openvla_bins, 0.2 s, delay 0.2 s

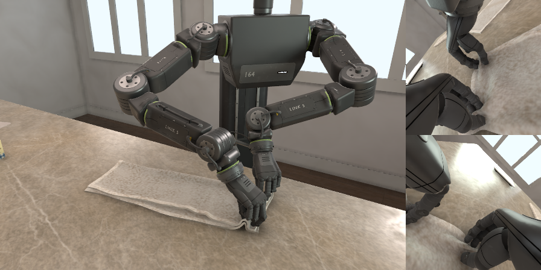R 115 202 736, 1 92 39, 80 22 -55, 13, tips 12 23 105, 20 49 105, 6 49 105, -8 34 56, -18 33 50. L 155 162 828, 2 92 39, -14 -38 92, 9, tips 12 -26 105, 20 -47 106, 5 -48 105, -8 -34 56, -18 -33 50. Camera 1404, -1 -92 -39

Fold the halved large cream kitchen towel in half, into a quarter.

128 128 128 128 128 128 0 128 126 128 128 125 128 128 126 128 128 128 128 128 128 128 128 128 128 128 128 128 0 128 132 128 128 125 129 128 130 128 128 128 128 128 128 128
